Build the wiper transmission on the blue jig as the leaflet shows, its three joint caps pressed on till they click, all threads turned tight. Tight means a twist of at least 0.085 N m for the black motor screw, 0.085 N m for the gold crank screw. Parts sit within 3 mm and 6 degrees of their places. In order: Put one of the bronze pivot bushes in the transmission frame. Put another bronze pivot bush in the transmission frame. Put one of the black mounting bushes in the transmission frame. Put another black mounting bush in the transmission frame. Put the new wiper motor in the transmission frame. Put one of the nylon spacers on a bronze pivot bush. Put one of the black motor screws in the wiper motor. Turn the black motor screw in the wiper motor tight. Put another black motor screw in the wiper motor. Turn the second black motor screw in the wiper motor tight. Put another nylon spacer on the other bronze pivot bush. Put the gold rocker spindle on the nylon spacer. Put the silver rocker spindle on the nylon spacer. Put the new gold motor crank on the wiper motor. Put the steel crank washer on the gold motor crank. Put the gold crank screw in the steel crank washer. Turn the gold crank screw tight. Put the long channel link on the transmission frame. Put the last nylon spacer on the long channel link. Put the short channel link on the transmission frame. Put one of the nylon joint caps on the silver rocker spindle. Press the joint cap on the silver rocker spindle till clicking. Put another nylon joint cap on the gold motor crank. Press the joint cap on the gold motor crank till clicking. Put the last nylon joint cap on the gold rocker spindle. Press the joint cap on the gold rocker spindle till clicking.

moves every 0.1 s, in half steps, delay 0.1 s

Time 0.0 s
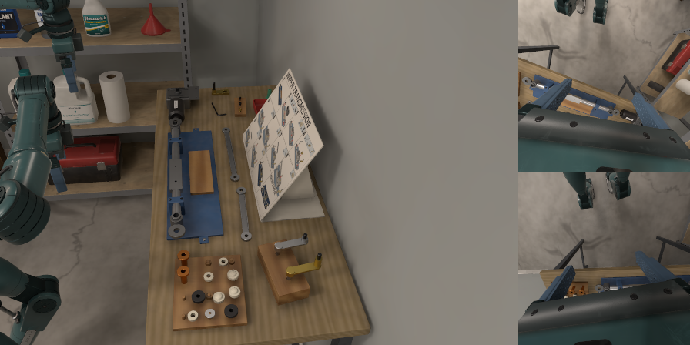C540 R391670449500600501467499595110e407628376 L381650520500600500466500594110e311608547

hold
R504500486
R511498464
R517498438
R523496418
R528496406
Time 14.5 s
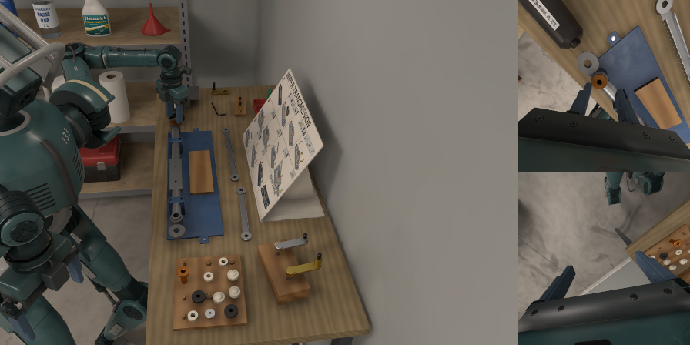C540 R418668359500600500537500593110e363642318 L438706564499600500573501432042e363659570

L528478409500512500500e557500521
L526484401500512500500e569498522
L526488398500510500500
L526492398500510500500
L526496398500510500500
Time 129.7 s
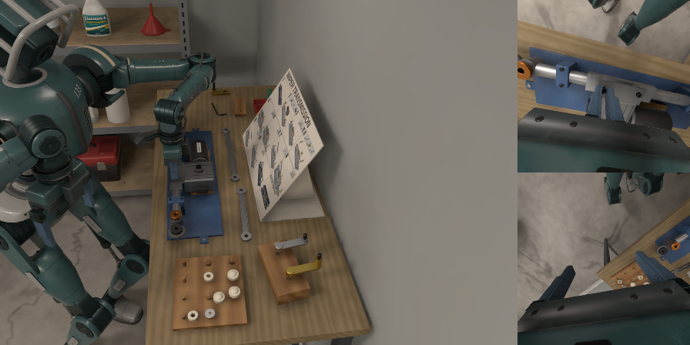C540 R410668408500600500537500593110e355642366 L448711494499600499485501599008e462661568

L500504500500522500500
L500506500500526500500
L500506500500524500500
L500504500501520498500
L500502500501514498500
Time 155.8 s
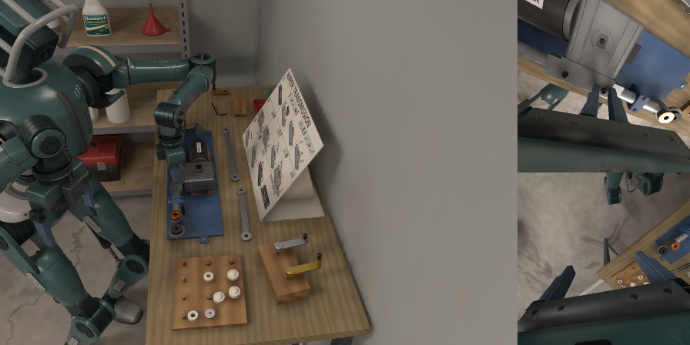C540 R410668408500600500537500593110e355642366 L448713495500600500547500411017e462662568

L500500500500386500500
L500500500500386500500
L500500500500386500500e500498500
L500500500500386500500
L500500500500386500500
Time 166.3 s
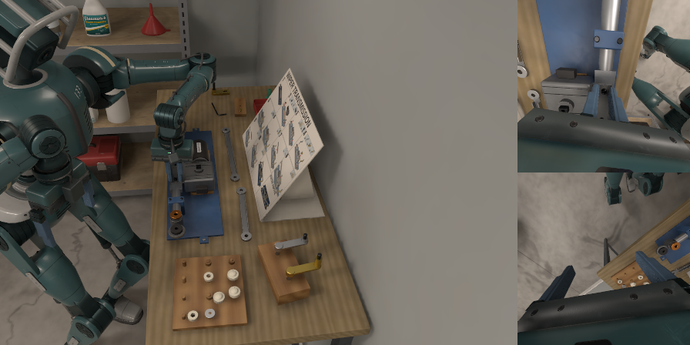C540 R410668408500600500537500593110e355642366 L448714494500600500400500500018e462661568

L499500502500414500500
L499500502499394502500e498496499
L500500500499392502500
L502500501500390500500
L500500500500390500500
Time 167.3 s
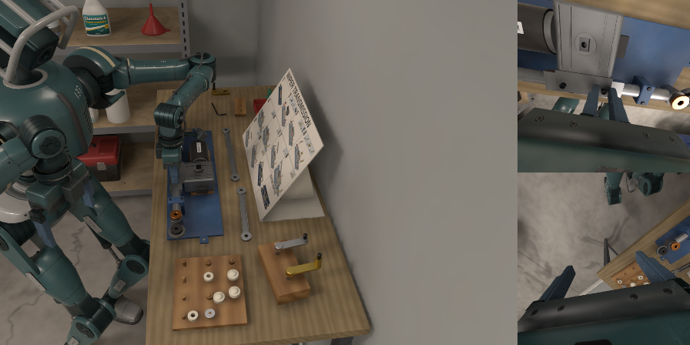C540 R410668408500600500537500593110e355643366 L448714494500600499519499402018e462662569

L500500500500390500500
L500502500499390502500
L500500500499392502500e499498502
L500500500500392500500
L500500500500390500500
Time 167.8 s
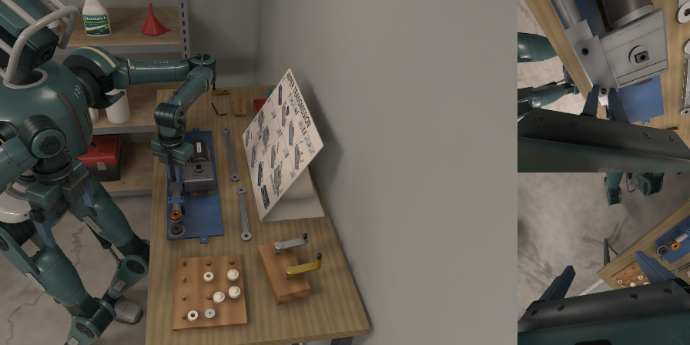C540 R410668408500600500537500593110e355642366 L448714495500600499594500465018e462662569

L500502500502390501500
L500500500500392500500e500498496
L498500499500392500500
L500498500499394502500
L500500500499414502500
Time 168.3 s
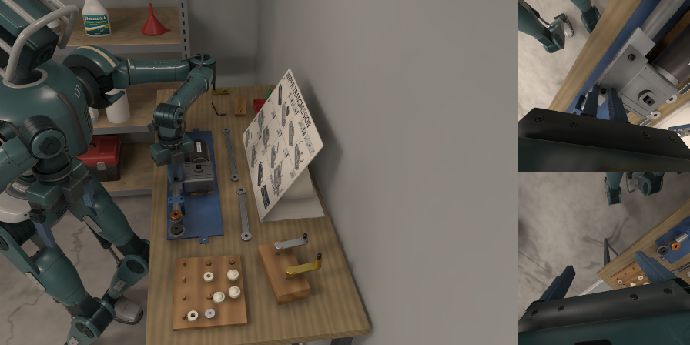C540 R410668408500600500537500593110e355642366 L448714495500600500579500562018e462662568

L500502500500438500482
L500500500500466500500
hold
hold
L500500500500508500500
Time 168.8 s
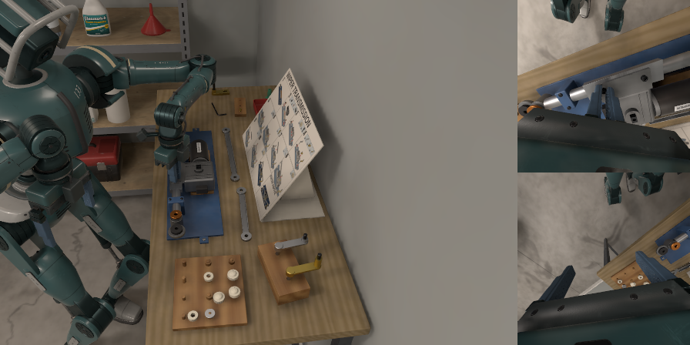C540 R410668408500600500537500593110e355642366 L448714494499600499540501591008e462663568

L500500500500542500500e501492503
L500500500500580500500
L500500500501598498500
L500500500501600498500
L502500501500602500500
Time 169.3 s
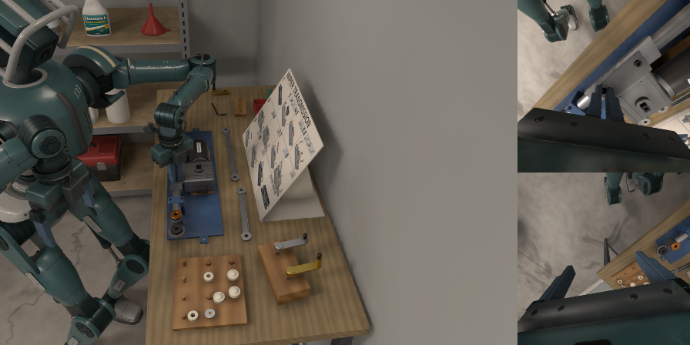C540 R410668408500600500537500593110e355642366 L448714494499600499573501568008e462662568

L502500501500602500500e500494504
L502500501500602500500
L502500501501602498500
L502500501501602498500
L501500498500598500500
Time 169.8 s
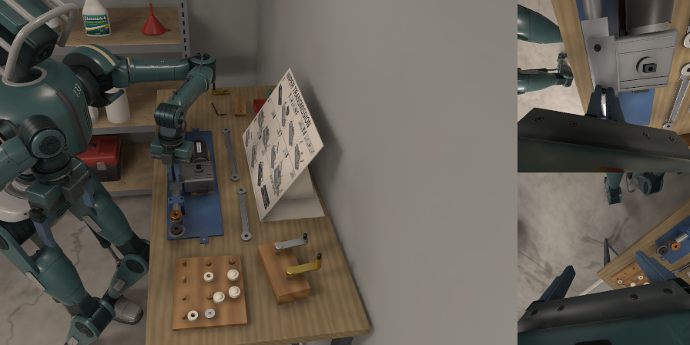C540 R410668408500600500537500593110e354642366 L448714495499600500596501471009e462662568

L501500498500580500500
L500500500498558499500
L500500500498532499500
hold
hold
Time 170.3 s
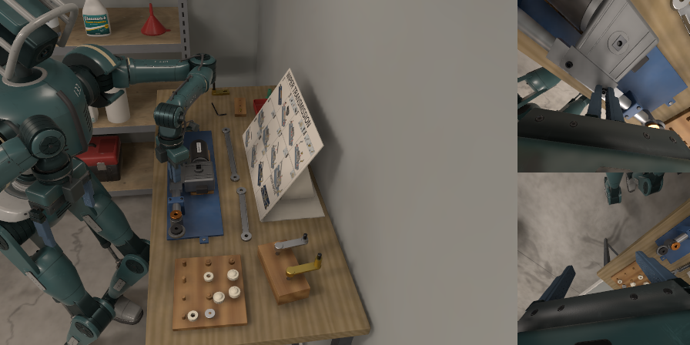C540 R410668408500600500537500593110e354642366 L448714495500600499560500420008e462662569

L500500500500502500510
L500500500500502500509
hold
hold
L500498500
L500492500
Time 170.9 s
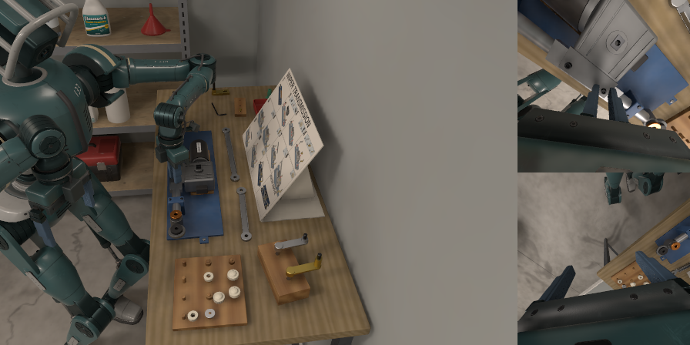C540 R410668408500600500537500593110e354642366 L448714495500600499559500419017e462662569

L500484500
hold
L500496500
hold
L500500500502500501483
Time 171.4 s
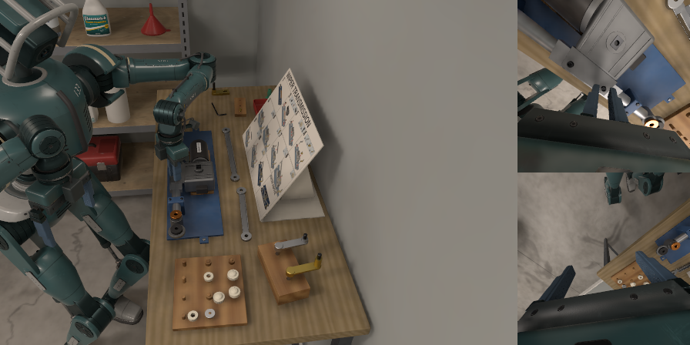C540 R410668408500600500537500593110e354642366 L448712495500600499559500419017e462661568

hold
hold
hold
L500504500
L500514500e500498500
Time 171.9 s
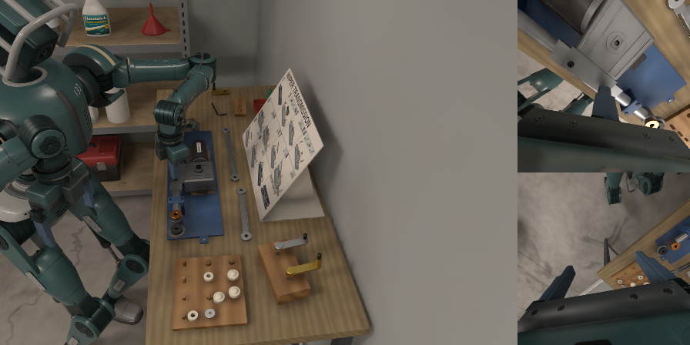C540 R410668408500600500537500593110e354642366 L448712495499600500559500419000e462661568

L500522500
L501524498
L501530498500508500500
L500530500499522502500
L500530500501534503500
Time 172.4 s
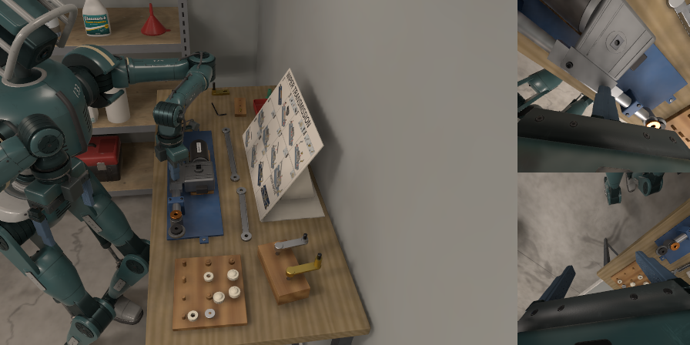C540 R410668408500600500537500593110e355642366 L448713494501600500557499418000e462661568

L500530500501538503500
L500530500502538501500
L500530500502538501500
L500530500502530501500
L502530501501514503500
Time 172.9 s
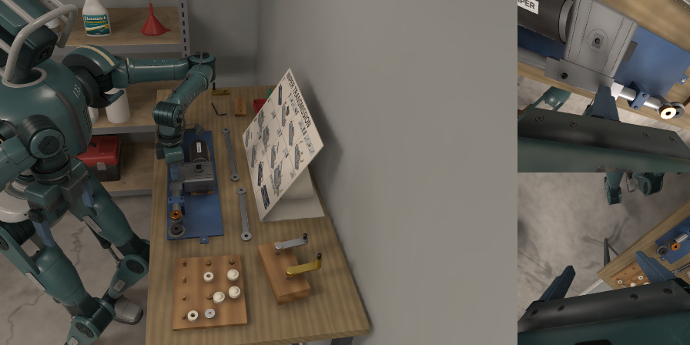C540 R410668408500600500537500593110e355642366 L448713494501600499527499404000e462661568

hold
hold
L501520503
L501510503
L501500503
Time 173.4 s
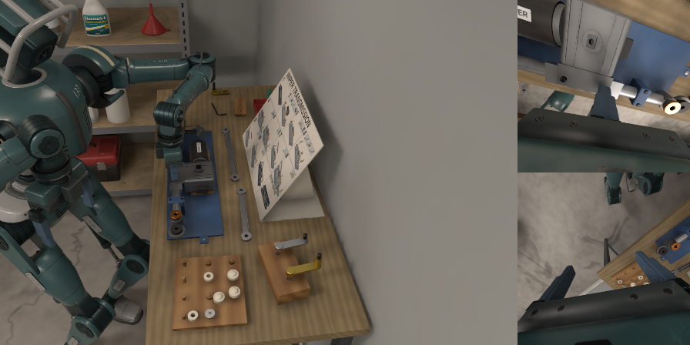C540 R410668408500600500537500593110e355642366 L448713494500600499522499402000e462661568

L501494503500500500517
L500492500
hold
L500498500
hold
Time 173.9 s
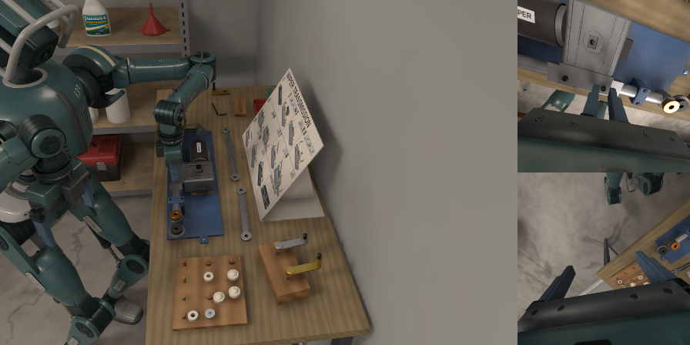C540 R410668408500600500537500593110e355642366 L448712494499600499522500402017e462661568

hold
hold
L500490481500504500518
L499478457500508500500
L497472432500512500500
Re502500501 L498472416500514500500e512478413
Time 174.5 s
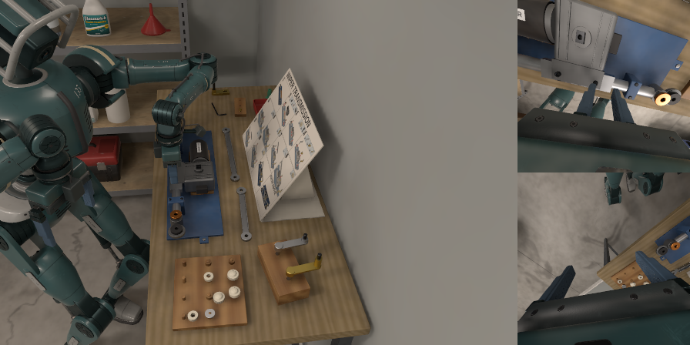C540 R410668408500600500537500593110e355642366 L448708488499600499518499402033e463660564

L498474412500516500500
L500480417500516500500
L500486436500512500500
L500490455498508499500
L500496477
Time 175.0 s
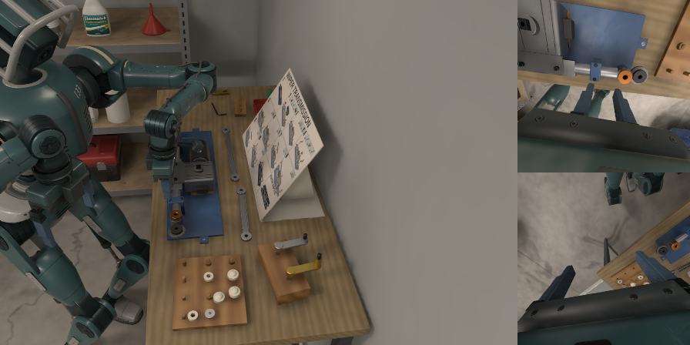C540 R410668408500600500537500593110e355642366 L447703468499600500505500400035e465655542

L500500493
hold
hold
B503499500
B512494500
B525487500
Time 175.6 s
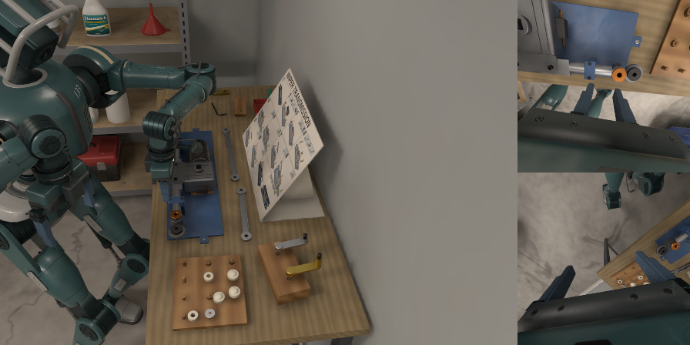C540 R410668408500600500537500593110e355642366 L448702466500600499504499400035e465655539

B537480499
L502502497502500501500 B546476499
B551474499
B552473499
B549474499
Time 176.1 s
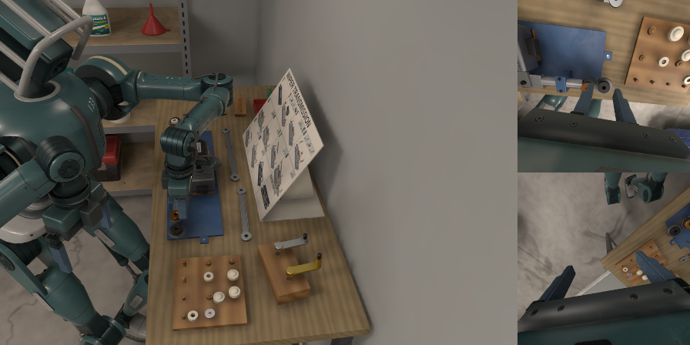C540 R425668390500600500537500593110e370642349 L462702448499600500504500400035e480655521

B542478499
B532483500
B520490500
hold
hold
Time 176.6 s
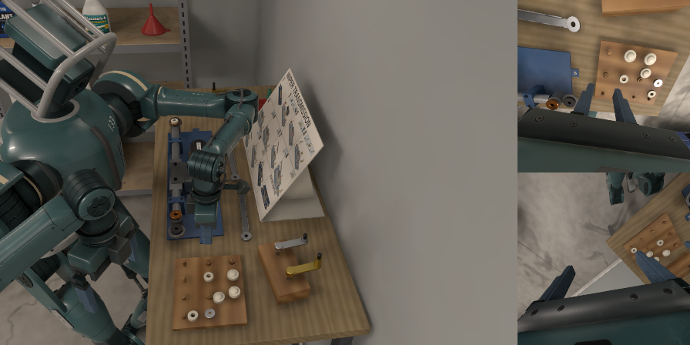C540 R441668372500600500537500593110e385642331 L478702430499600500503500400035e495655503

hold
hold
hold
hold
hold
